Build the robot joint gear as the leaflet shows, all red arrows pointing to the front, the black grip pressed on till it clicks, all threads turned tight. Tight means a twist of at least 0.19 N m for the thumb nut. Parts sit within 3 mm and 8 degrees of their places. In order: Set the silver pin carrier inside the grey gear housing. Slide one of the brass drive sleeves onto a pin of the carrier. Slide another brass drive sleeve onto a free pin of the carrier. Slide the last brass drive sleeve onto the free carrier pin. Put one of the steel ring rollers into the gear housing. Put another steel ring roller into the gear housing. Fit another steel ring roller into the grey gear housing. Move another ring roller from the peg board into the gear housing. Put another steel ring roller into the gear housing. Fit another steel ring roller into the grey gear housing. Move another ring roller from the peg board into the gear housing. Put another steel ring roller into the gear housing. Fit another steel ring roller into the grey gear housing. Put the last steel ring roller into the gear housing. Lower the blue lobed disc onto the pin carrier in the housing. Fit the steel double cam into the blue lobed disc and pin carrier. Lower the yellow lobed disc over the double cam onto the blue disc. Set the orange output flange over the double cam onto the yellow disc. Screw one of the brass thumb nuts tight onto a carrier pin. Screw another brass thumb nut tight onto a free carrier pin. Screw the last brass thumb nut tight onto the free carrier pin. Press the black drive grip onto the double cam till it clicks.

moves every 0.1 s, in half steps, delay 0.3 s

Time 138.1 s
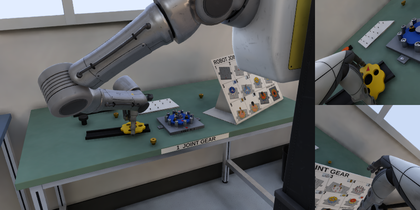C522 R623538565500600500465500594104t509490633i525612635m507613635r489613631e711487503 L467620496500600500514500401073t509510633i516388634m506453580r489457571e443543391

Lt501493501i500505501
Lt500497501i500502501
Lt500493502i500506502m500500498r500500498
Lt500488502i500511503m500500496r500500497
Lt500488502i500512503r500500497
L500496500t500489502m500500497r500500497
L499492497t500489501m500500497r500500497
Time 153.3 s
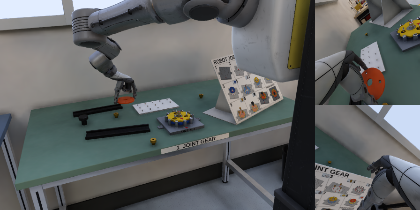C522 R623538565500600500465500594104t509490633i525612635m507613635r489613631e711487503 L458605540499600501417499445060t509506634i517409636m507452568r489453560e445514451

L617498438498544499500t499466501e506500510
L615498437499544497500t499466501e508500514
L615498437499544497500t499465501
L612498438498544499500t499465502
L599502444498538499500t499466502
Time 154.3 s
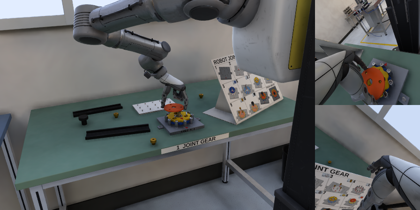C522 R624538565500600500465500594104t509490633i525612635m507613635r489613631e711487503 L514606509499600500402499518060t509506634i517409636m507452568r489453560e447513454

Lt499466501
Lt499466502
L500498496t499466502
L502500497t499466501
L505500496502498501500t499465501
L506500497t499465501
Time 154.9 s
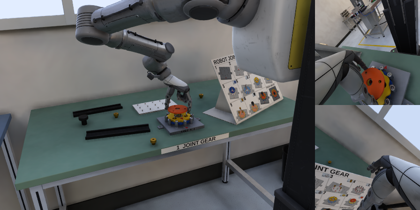C522 R624538565500600500465500594104t509490633i525612635m507613635r489613631e711487503 L517607508500600500402500522060t509506634i517409636m507452568r489453560e448513456

L504500498t499466501
L504500498500500500500t499466501
Lt499466501
L499498497t499466502
Lt499466502
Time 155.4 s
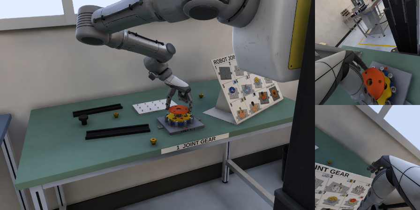C522 R624538565500600500465500594104t509490633i525612635m507613635r489613631e711487503 L518607508499600501402499521060t509506634i517409636m507452568r489453560e448513456

Lt499466501
L498500499t499465501
L498508499502500501500t499465501
L499516497t499466501
L498522496t499466501
L498522496t499466501
L499518497t499466501
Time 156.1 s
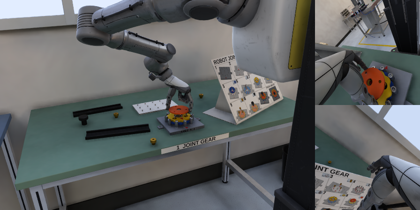C522 R624538565500600500465500594104t509490633i525612635m507613635r489613631e711487503 L518608508499600501402499521060t509506634i517409636m507452568r489453560e448513456

L499508497t499466501
Lt499466502
Lt499466501
Lt499466501
Lt499483502i501517499
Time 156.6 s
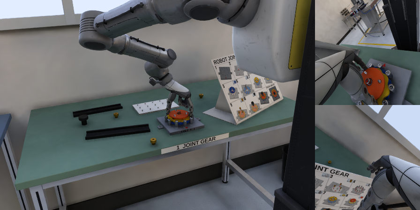C522 R624538565500600500465500594104t509490633i525612635m507613635r489613631e711487503 L518613508499600501402499521060t509506634i517409636m507452568r489453560e449517456

Lt500499500i500500501
Lt500501500i500499500
hold
Lt500501500i500500499
L499496497
Lt500502499i500496500m500500501
L499494497t500502500i500489500m500501506r500502505
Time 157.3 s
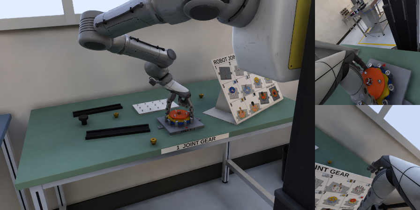C522 R624538565500600500465500594104t509490633i525612635m507613635r489613631e711487503 L518613508499600501402499521063t509508633i517406636m507452568r489453560e449517456

L499482497i500487500r500503507
L499462497m500500507r500503507
L499448497m499500506r500501506
L499446497t500499500m499500505e491464499
L499458497t500498500m500500503
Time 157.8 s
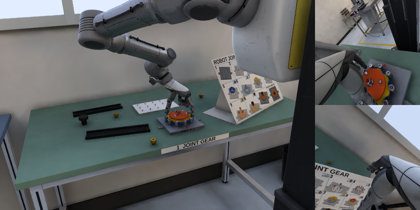C522 R624538565500600500465500594104t509490633i525612635m507613635r489613631e711487503 L518610508499600501402499521071t509511633i517393635m507453573r489456566e448514456

Li499501500m500500502r500500501
L499496497t500498500
Lt500498500
Lt500497500
Lt500498501i501499501m500500501
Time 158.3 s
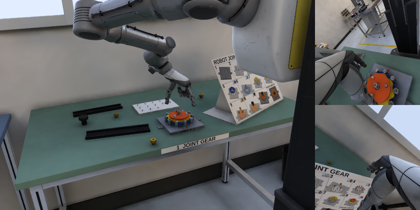C522 R624538565500600500465500594104t509490633i525612635m507613635r489613631e711487503 L518600508499600501402498521070t509508633i517392635m507453580r489457571e447509455

Lt500500501i503498500m500499512
Lt500503500i506497500m499486536
Lt499504500i507496500m499455550
Li506497499m501440539
Li504499500m502452517
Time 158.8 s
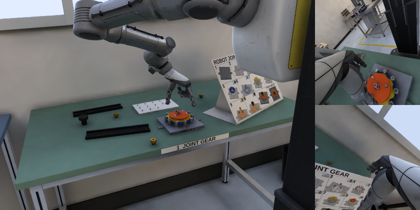C522 R624538565500600500465500594104t509490633i525612635m507613635r489613631e711487503 L518601508499600501402499521068t509506634i518391635m506453589r489457571e447509455

L499498497m501475502
Li501497499
hold
L490500485500494500500t501495501i500502500m500504500
L474504462500486500500t501491501i500505500m500508500
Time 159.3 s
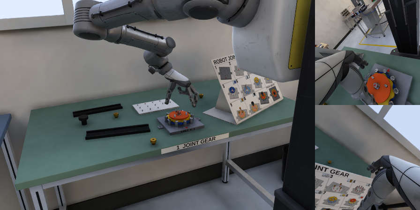C522 R624538565500600500465500594104t509490633i525612635m507613635r489613631e711487503 L518601508499600501402499521104t509510633i526389635m507389636r489457571e447509455

L456508433500476500500t502489500i500507499m500511500
L438510408501466498500t502490500i500505499m500511500e447480400
L427510395499462497500t502491500m500511500e447472384
L425512390499460497500t502491500i500504499m500511500
L428514393498460499500t502490500i500507499m500511500
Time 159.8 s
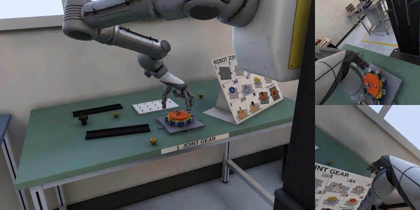C522 R624538565500600500465500594104t509490633i525612635m507613635r489613631e711487503 L511602499498600501400498508085t510499634i525398637m507398635r489457571e442507447

L429518396500460500500t502490500i500510500m500511500
L440524412500466500500t502490500i500510500m500511500
L462532438500478500500t502491500i500511500m500507500
L480530467498490499500t501492500i500511500m500505500
L493516489500496500500t500498500i500510500m500504500
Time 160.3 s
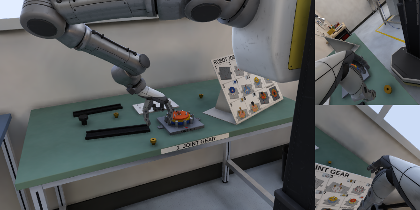C522 R623538565500600500465500594104t509490633i525612635m507613635r489613631e711487503 L492606472499600500404500472056t513484634i525408635m507416635r489457571e430500414

Lt500498500i500505500
L503498499500500500500t500501500i501500500m500501500
Lt500492499i500503500m500504499r500500499
Lt500499500i500502500m501500500r500500501
Lt500497500m500502500r500500501
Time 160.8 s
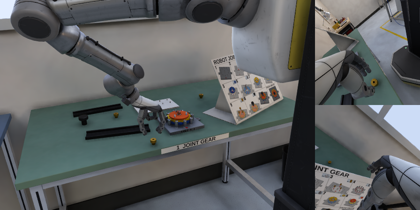C522 R623538565500600500465500594104t509490633i525612635m507613635r489613631e711487503 L488611466500600500407500464037t514477634i525422635m507424635r489457571e430500406

Lt500502501m500498501
Lm500499500
L503500499t500501500
hold
hold
hold
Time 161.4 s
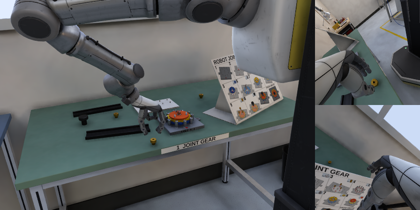C522 R623538565500600500465500594104t509490633i525612635m507613635r489613631e711487503 L488611466500600500406500465034t514475634i525424635m507424635r489457572e430500406

L501514498t500498500i500502500m500501500
L500528500t501495500i500505500m500505500
L500538500i500505500
L500538500t501496500i500505500m500505500e504526521
L502530497t501496500i500505500m500505500
L501516498i500505500m500505500
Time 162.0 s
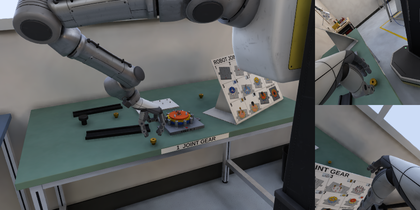C522 R623538564500600500465500594104t509490633i525612635m507613635r489613631e711487503 L488614466500600500406500465030t515473634i525426635m507426635r489457572e430502407

Lt501497500i500505500m500505500
Li500502499m500501499r500500499
Lt501490497i499504498m500503498r500500497
Lt502482494i499507497m499506497
L499496497t502480493i499509497m499508496r500500497
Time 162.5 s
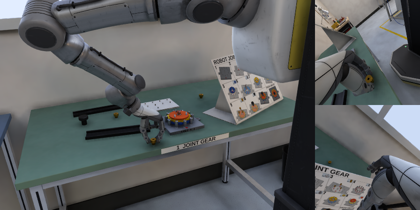C522 R623538565500600500465500594104t509490633i525612635m507613635r489613631e711487503 L488620466500600500406500465019t515468634i526433636m507433636r489457572e430506410

L501488498t501482494i498510497m499509496r500500497
L502466497t501483495r500500497
L504442500500496500500t501483495m500509497r500500497
L516424516500480500500t501483495r500500497
L534422533501462498500t501483494r500499497
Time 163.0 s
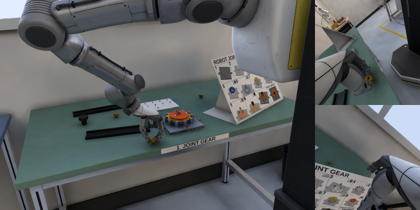C522 R623538565500600500465500594104t509490633i525612635m507613635r489613631e711487503 L488619466500600500406500465015t516465633i526433635m506433634r489457568e430506409

L547448546501448498500t501482494m500508497r500499497
L553480552501440498500t501482494
L556496558503434499500t501483494r500499498
L561500566504426500500t501483495
L566500573504416500500t500483495r500499499
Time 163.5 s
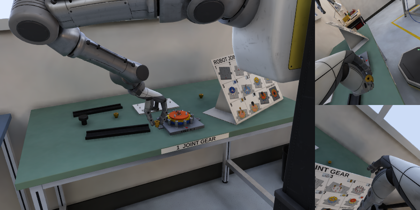C522 R624538564500600500465500594104t509490633i525612635m507613635r489613631e711487503 L494603473500600499417500444016t516465634i525433635m506434635r489456563e430504401

L569498577504412500500t500483495r499498499
L569498577504412500500t500482494
L569500577504414500500t500482494
L566504569503422502500t500482494e634628592
L554508554501438503500t500482494e615588581
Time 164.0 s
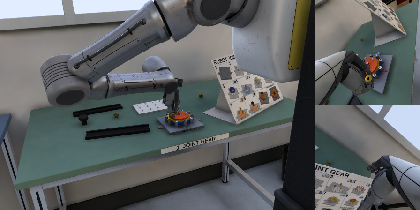C522 R623538565500600500465500594104t509490633i525612635m507613635r489613631e711487503 L510603490501600500472501404016t516466634i525433635m506434635r489454561e443545400

L537510536501458503500t500482494i499510497e583552555
L519508516501480503500t500482494
L504504500502494501500t500483494
Lt500482494
Lt500483494
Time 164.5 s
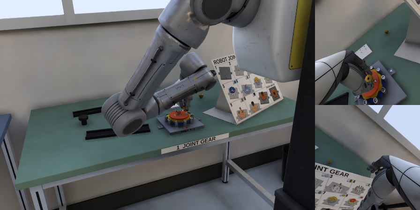C522 R624538565500600500465500594104t509490633i525612635m507613635r489613631e711487503 L524604507500600502532502405016t516466634i525433635m506434635r488453560e472573418

Lt500483494
Lt500483494
Lt500483494
L499502497499500497500t499483495
L497504498t499483495
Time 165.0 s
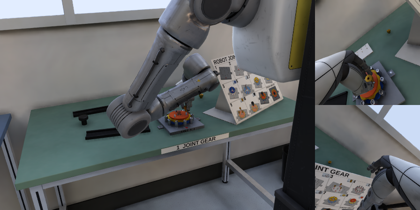C522 R624538565500600500465500594104t509490633i525612635m507613635r489613631e711487503 L525605507499600503535503406015t516466634i526434635m506434635r488453560e474574419

L497504498t499483495
L499506497500504500500t499482494
L499510497500508500500t499482494
L498510496500516500500t499482494
L499508497501522498500t499482494
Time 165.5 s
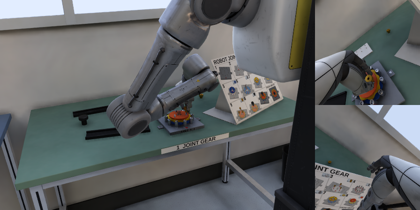C522 R624538565500600500465500594104t509490633i525612635m507613635r489613631e711487503 L524606507500600502535502406016t516466634i526434635m506434635r488453560e474574419

L499504497501518498500t499482494
Lt499482494
Lt499482494
Lt499482494
L499500497500504500500t499481493
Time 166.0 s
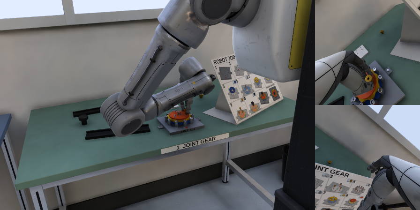C522 R624538565500600500465500594104t509490633i525612635m507613635r489613631e711487503 L524608507501600502522502403015t516466634i526434635m506434635r488453560e470572417

L499502497500538500500t499480493i498511496m500509496
L498502499498582499500t499480493e408416511
L497502498498610499500t499480493
L497502498499616497500t499480493i498510497
L498502499499612497500t499480493
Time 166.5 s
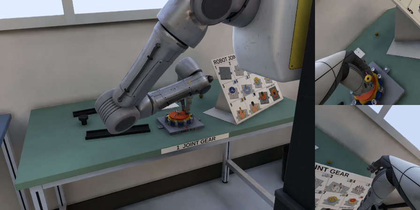C522 R624538565500600500465500594104t509490633i525612635m507613635r489613631e711487503 L525608507501600502503502400015t516465634i526435635m506434635r488453560e466569417

L498502499499608497500t499480493
L498502499499600497500t499479493i498509497
L496500500498590499500t499479493
L495500501497584501500t499479493m500508497e527400613
L494502503497590501500t499479493e541476581
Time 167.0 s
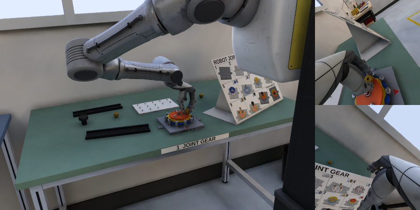C522 R623538565500600500465500594104t509490633i525612635m507613635r489613631e711487503 L524608507501600500417501444015t516466634i526435635m507434634r488453560e444534433

L500500500497602498500t499480493i498511496
L501500498497612498500t499481493
L501500498498616499500t499480493
L503500499499618502500t499480493e585510589
L503500499499618502500t499481493
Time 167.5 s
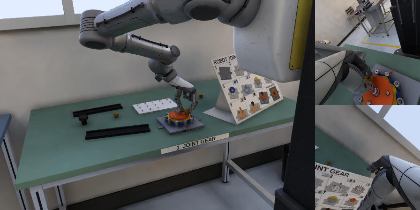C522 R624538565500600500465500594104t509490633i525612635m507613635r489613631e711487503 L524608508501600499403501524015t516465633i526434635m507434634r488453560e449516457

L501500498498616503500t499480493
L501500498498614503500t499480493e582496566
L501500498499584502500t499480493
L501500498499540502500t499480493
Lt498480493
